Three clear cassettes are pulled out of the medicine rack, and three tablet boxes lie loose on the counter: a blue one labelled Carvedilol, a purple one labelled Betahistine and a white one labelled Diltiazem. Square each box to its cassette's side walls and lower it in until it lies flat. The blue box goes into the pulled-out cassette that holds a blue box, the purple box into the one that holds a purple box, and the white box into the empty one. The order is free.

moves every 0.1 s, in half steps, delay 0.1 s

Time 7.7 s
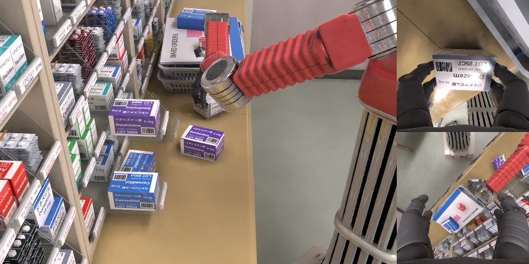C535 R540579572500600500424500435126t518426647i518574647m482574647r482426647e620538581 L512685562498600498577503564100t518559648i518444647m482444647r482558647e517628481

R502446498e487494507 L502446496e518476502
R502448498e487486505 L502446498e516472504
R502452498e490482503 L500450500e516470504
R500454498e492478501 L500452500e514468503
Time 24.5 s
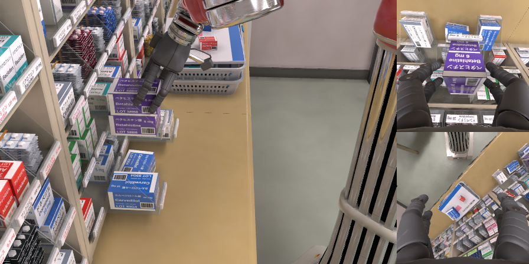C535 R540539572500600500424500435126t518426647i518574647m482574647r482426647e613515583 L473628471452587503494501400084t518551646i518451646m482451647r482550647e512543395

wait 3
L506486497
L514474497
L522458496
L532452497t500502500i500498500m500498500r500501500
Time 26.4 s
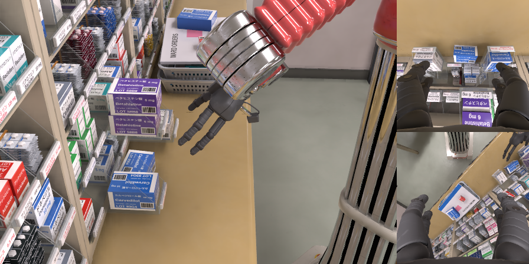C535 R540539572500600500424500435126t518426647i518574647m482574647r482426647e613515583 L497658477433573511485501401126t518571646i518429647m482430647r482571647e516574402

L442564516501504510500
L433538511501502506500
L441518508
L457504504
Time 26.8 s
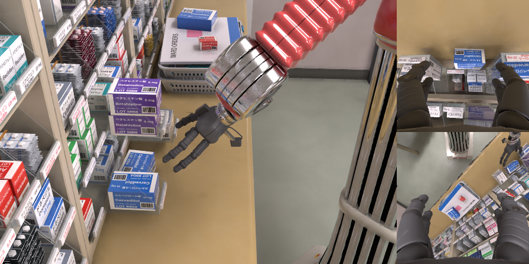C535 R540539572500600500424500435126t518426647i518574647m482574647r482426647e613515583 L485673481427567513482500402125t518571646i518429647m482430647r482571647e518584408

L478498500
hold
hold
hold
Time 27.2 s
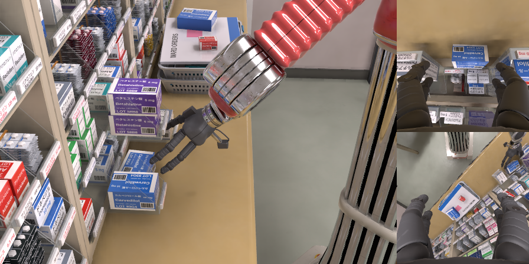C535 R540539572500600500424500435126t518426647i518574647m482574647r482426647e613515583 L480674481427567514482500402125t518571646i518429647m482430647r482571647e518584409

L494506499500498502500
L484514498
L472526497500494500500
L466532495500492500500
L466536495500492500500
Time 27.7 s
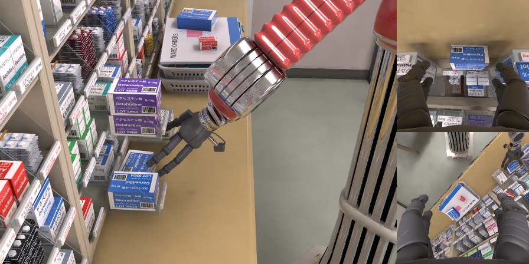C535 R540539572500600500424500435126t518426647i518574647m482574647r482426647e613515583 L476677481427567512484500401125t518571646i518429647m482430647r482571647e518586410

L468532495500494500500
L472524497
L476520498
L478518500
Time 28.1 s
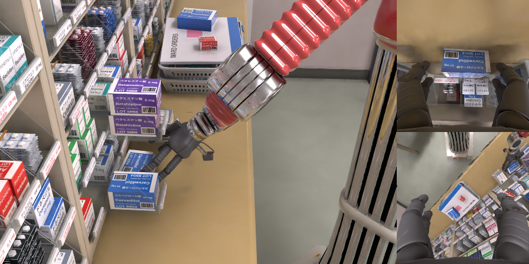C535 R540539572500600500424500435126t518426647i518574647m482574647r482426647e613515583 L469684480426567509488500401125t518571646i518429647m482430647r482571647e519590414

L482514500
L484512500
L488510499
L490508499
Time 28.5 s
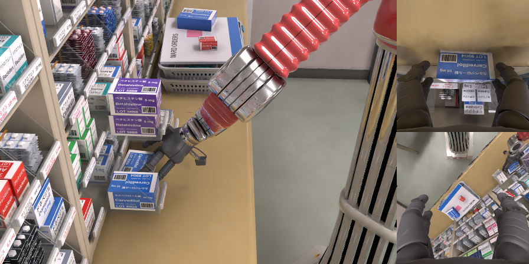C535 R540539572500600500424500435126t518426647i518574647m482574647r482426647e613515583 L465688481426567509488500401125t518571646i518429647m482430647r482571647e520592417

L492506499e497502512
L494502499
hold
L502498498
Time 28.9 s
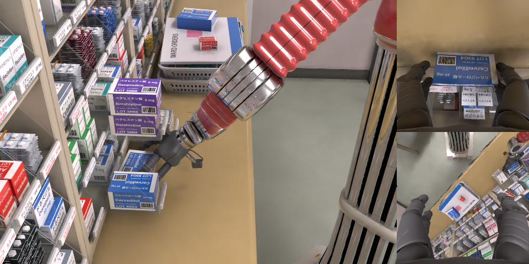C535 R540539572500600500424500435126t518426647i518574647m482574647r482426647e613515583 L463690481426567509488500401125t518571646i518429647m482430647r482571647e519593418

Lt500498500i500502500m500501500r500499500
Lt500494500i500505500m500505500r500495500
Lt500491500i500508500m500508500r500492500
Lt500490500i500510500m500510500r500490500
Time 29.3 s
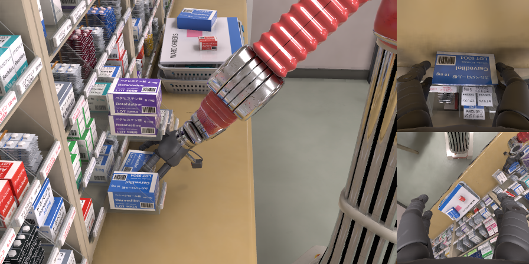C535 R540539572500600500424500435126t518426647i518574647m482574647r482426647e613515583 L463690480426567509488500401120t518568647i518432647m482431647r482569647e520593418

Lt500491500i500510500m500511500r500490500
Lt500494500i500504500m500504500r500496500
Lt500505501i500499500m500498500r500496500
Lt500503501i500505501m500505501
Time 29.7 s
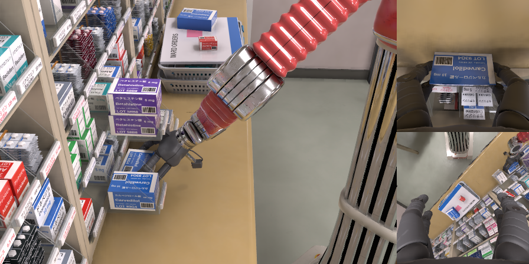C535 R540539572500600500424500435126t518426647i518574647m482574647r482426647e613515583 L463690480426567509488500401102t518559646i518441647m482440647r482559647e520593418

Lt500498501i500511501m500512501r500490501
Lt500491501i500517501m500517501r500486501
Lm500515501
Lr500484501
hold
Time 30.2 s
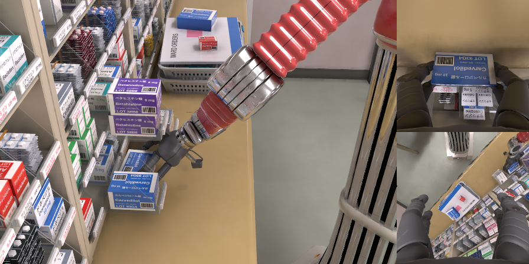C535 R540539572500600500424500435126t518426647i518574647m482574647r482426647e613515583 L463690480426567509488500401100t518560647i518444647m482444647r482558647e520593418

Li500512501
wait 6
L506490501
L514484501
L524482502
L536486502
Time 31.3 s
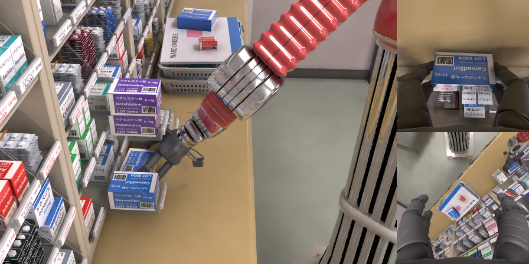C535 R540539572500600500424500435126t518426647i518574647m482574647r482426647e613515583 L464689481426567509488500401100t518560647i518444647m482444647r482558647e519592418

L550488501500500502500
L564490501500504502500
L577492498500514500500
L579492496500526500500
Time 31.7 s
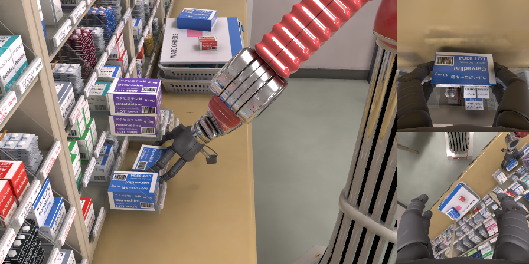C535 R540539572500600500424500435126t518426647i518574647m482574647r482426647e613515583 L474687481426567510487500401100t518560647i518444647m482444647r482558647e521592415

L577494494500538500500
L567496491500546500500
L557498490500546500500
L549498491500540500500
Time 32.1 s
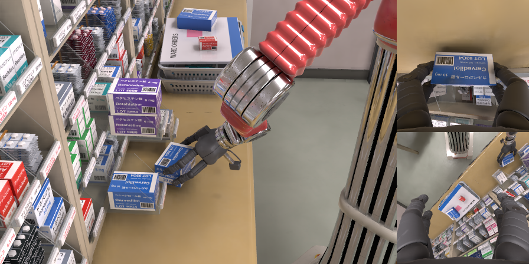C535 R540539572500600500424500435126t518426647i518574647m482574647r482426647e613515583 L490686481431567527463499407100t518560647i518444647m482444647r482558647e522588407

L539498494500534500500
L535498494500530500500
L527502495500522500500
L522506496500518500500
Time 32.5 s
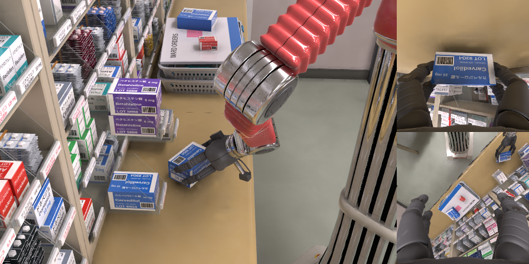C535 R540539572500600500424500435126t518426647i518574647m482574647r482426647e613515583 L499686480440567544440499420100t518560647i518444647m482444647r482558647e521583403

L516510498502514500500
L510514497500508500500e499504506
L504514498500504500500
L500510500t500496501i500509501m500510501r500489501
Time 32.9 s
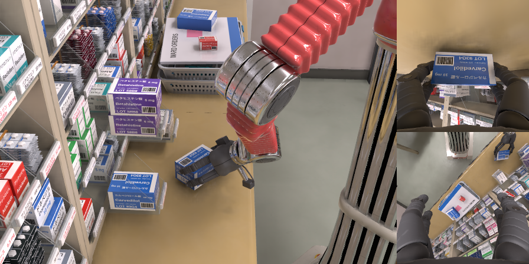C535 R540539572500600500424500435126t518426647i518574647m482574647r482426647e613515583 L503689479445567550432499426100t518560647i518444647m482444647r482558647e522583402

Lt500499500i500503500m500503500r500496500
L502500500t500501500i500499500m500499500r500501500
hold
Li500499500m500499500
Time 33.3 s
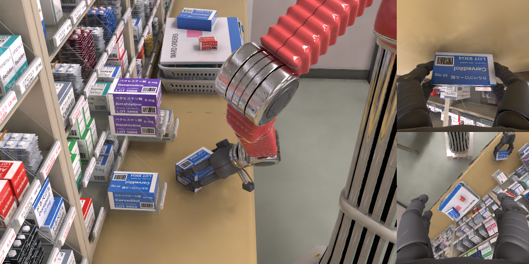C535 R540539572500600500424500435126t518426647i518574647m482574647r482426647e613515583 L503690479445567551432500427103t518561647i518443647m482442647r482560646e522584403

Lt500501500r500500501
Lt500503500i500497500m500497500r500502500
Lt500506500i500492500m500493500r500506500
Lt500508500i500489500m500490500r500509500
Li500488500m500489500r500510500
Lt500505500m500492500
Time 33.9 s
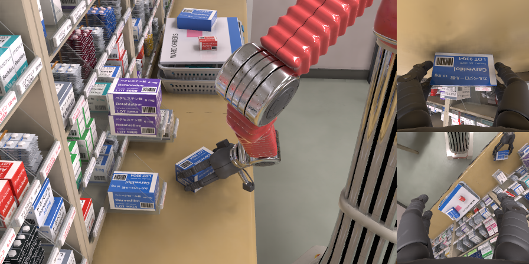C535 R540539572500600500424500435126t518426647i518574647m482574647r482426647e613515583 L503690479445567550432500427121t518570647i518433647m482433647r482568646e522585403

hold
hold
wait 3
L498496500494500497500
L498492500487498493500
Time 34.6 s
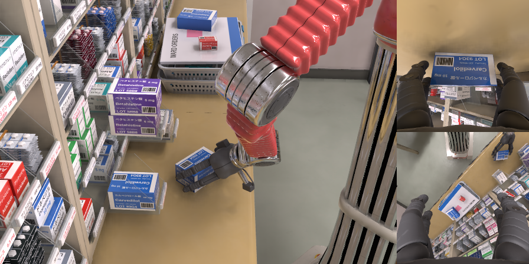C535 R540539572500600500424500435126t518426647i518574647m482574647r482426647e613515583 L503690479445567550432500427126t518573647i518427647m482427647r482573646e522585403

L496488504475496485500
L495488506468496481500
L495490508466498478500
L495490506464496478500
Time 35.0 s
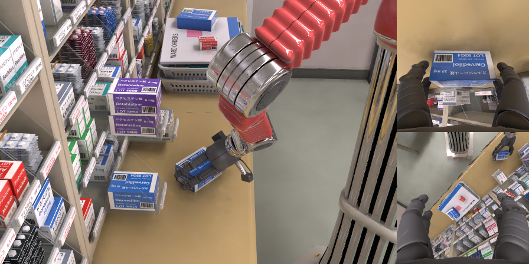C535 R540539572500600500424500435126t518426647i518574647m482574647r482426647e613515583 L502689480451578538433494426126t518573647i518427647m482427647r482573646e518581405

L496492504464496478500
L497494506466496478500
L498498504470496481500
L495500506472496481500
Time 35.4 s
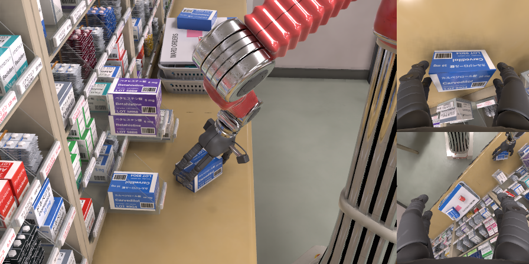C535 R540539572500600500424500435126t518426647i518574647m482574647r482426647e613515583 L501688480461590519433487427126t518573647i518427647m482427647r482573646e513578412

L496500504474498483500
L498500504476498483500
L498502504475498485500
L498502504479498488500
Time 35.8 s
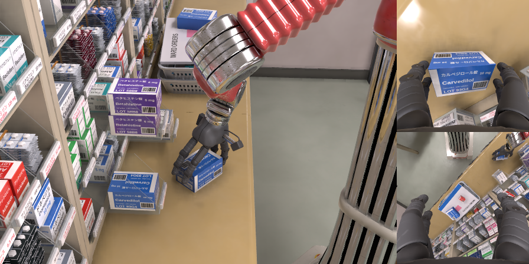C535 R540539572500600500424500435126t518426647i518574647m482574647r482426647e613515583 L500689481475597497433480429126t518573647i518427647m482427647r482573646e510580419

L498502504483498490500
L498502502487498493500t500499500i500501500m500501500r500498500
L500500502492498495500t500495500i500505500m500505500r500494500
Lt500492500i500508500m500508500r500491500
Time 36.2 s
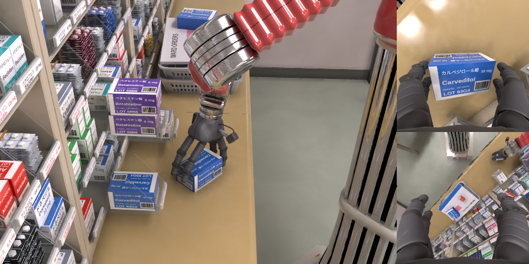C535 R540539572500600500424500435126t518426647i518574647m482574647r482426647e613515583 L500690482482597484432476431126t518573647i518427647m482427647r482572647e510582426

Lt500490500i500510500m500510500r500490500
L500496498t500491500i500510500m500510500r500490500
Lt500493500i500503500m500504500r500495500
Lt500497500m500499500r500499500
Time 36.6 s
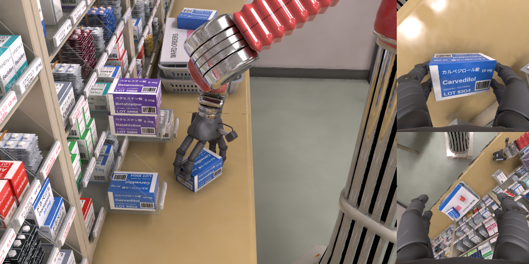C535 R540539572500600500424500435126t518426647i518574647m482574647r482426647e613515583 L500690482483597483432476431108t518562647i518438647m482438647r482561647e510582427

Lt500503500i500506501m500506501r500494501
Lt500499501i500514502m500514502r500488502
Lt500496502i500517502m500517502r500485502
Lt500493502i500513502m500513502
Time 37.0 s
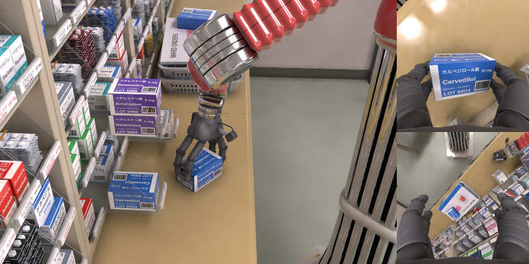C535 R540539572500600500424500435126t518426647i518574647m482574647r482426647e613515583 L500690482483597483432476431107t518563647i518440647m482439647r482560647e510582427

hold
Li500511501
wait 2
L502486498
L504470498500502500500
L513452491500506500500
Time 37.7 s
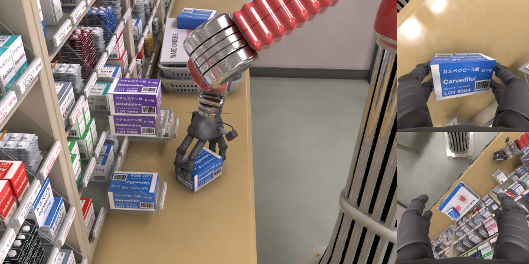C535 R540539572500600500424500435126t518426647i518574647m482574647r482426647e613515583 L500688481483597483432476431105t518561648i518441647m482440647r482559647e509582426

L526440481500510500500
L544438462500522500500
L558440446498532500500
L549440431498542500500
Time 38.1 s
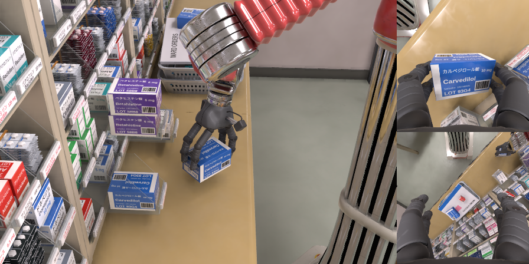C535 R540539572500600500424500435126t518426647i518574647m482574647r482426647e613515583 L507677476481597485424476440105t518561648i518441647m482440647r482559647e508575419

L532434427500546500500
L514432425500548500500
L502432426500550500500
L485434426498550500500
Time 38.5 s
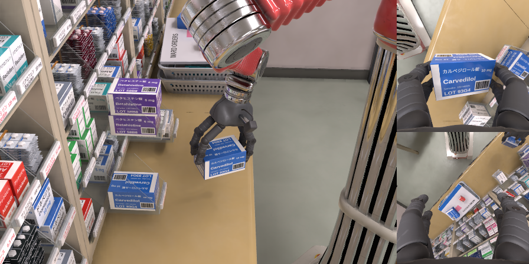C535 R540539572500600500424500435126t518426647i518574647m482574647r482426647e613515583 L512663461477597492408475468105t518561648i518441647m482440647r482558647e510560404

L471434431498546500500
L444442442500540500500
L420456458500532500500
L398470475500522500500
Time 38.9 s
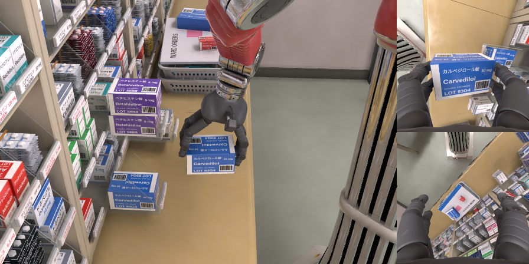C535 R540539572500600500424500435126t518426647i518574647m482574647r482426647e613515583 L504651448475597499403475499105t518561648i518441647m482440647r482558647e516540390

L390482491500512500500
L395492503
L405496506
L425496504
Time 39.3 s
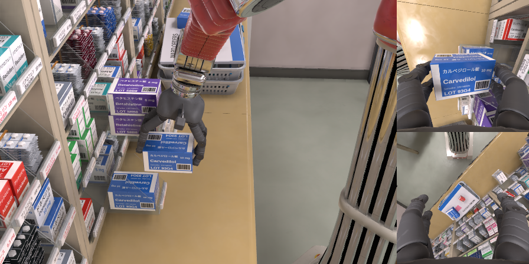C535 R540539572500600500424500435126t518426647i518574647m482574647r482426647e613515583 L482648447476597501403476506105t518561648i518441647m482440647r482558647e517536388

L449496503
L476496502
hold
hold
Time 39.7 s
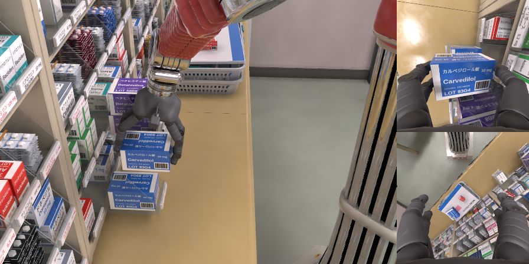C535 R540539572500600500424500435126t518426647i518574647m482574647r482426647e613515583 L472648448475597501403475506105t518561648i518441647m482440647r482558647e516539390

L502498498
hold
hold
L494506497
L488516499
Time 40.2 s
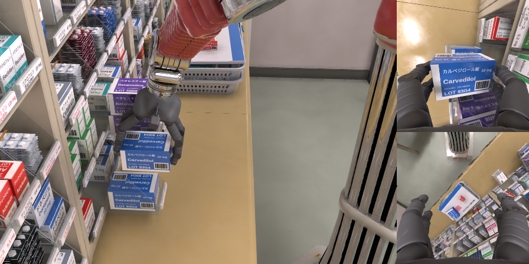C535 R540539572500600500424500435126t518426647i518574647m482574647r482426647e613515583 L472648448475597501403475506105t518561648i518441647m482440647r482558647e516539390

L480526500
L474532501
L474536499
L480534500
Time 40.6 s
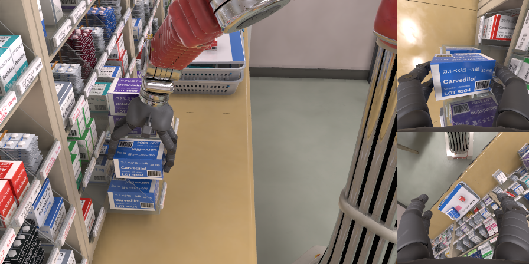C535 R540539572500600500424500435126t518426647i518574647m482574647r482426647e613515583 L467655448475597501403475506105t518561648i518441647m482440647r482558647e514543393

L486528501
L488522501
L492518499
L494514499
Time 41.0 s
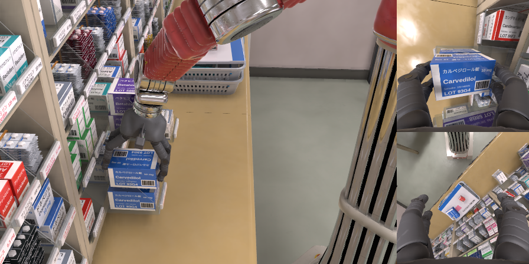C535 R540539572500600500424500435126t518426647i518574647m482574647r482426647e613515583 L464661448475597501403475506105t518561648i518441647m482440647r482558647e512548396

L498512500
L498508500t500496500i500509501m500510501r500490501
L500504500t500499500i500503500m500503500r500497500
L500500498t500501500i500499500m500499500r500501500
